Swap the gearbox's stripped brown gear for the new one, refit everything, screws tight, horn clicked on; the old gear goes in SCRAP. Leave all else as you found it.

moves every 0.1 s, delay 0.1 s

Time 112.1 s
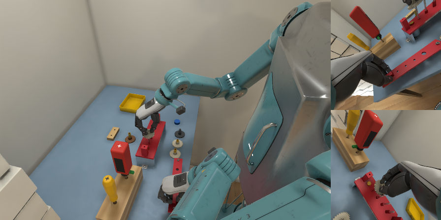C540 R481635377500600500401500489006t514535624i523556625m506557625e564610415 L504652321500600499600500494007t515464625i524443626m506441624e497584257

R500506500500500501500
R500506500
R500506500
R500506500
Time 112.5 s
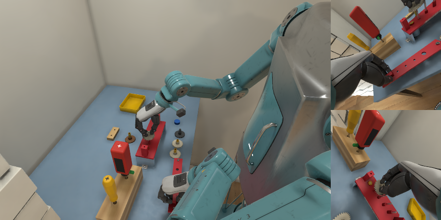C540 R481637377499600500401499489006t514535624i523556625m506557625e565611415 L504652321500600499600500494007t515464625i524443626m506441624e497584257

R500506500
R500506500
R500506500
R500506500
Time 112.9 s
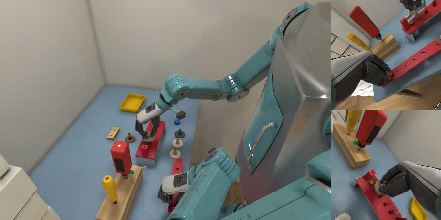C540 R481640377499600500401499489006t514535624i523556625m506557625e566611414 L504652321500600499600500494007t515464625i524443626m506441624e497584257

R500506500
R500506500
R499505500
R499505500
